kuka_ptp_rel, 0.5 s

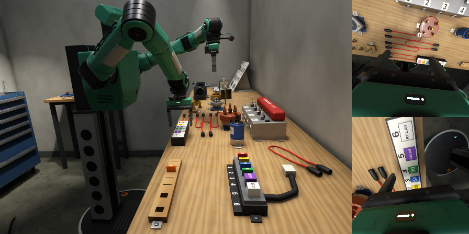R joints -58 144 43 130 95 -55 -9, 426 -183 63, 0 -1 -100, -100 -1 0, 86. L joints 109 18 -89 86 -72 98 -111, 588 19 297, 0 0 -100, 0 -100 0, 110. Torso joints 622. Base. Camera 581 -1220 377, -16 95 -26, 99 15 -7

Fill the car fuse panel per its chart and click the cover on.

R: PTP_REL {A1 -3.54, A2 1.63, A3 -2.00, A4 -0.76, A5 -5.01, A6 2.72, A7 3.06}
L: PTP_REL {A1 0.04, A2 0.07, A3 0.03, A4 0.16, A5 0.02, A6 -0.01, A7 0.10}
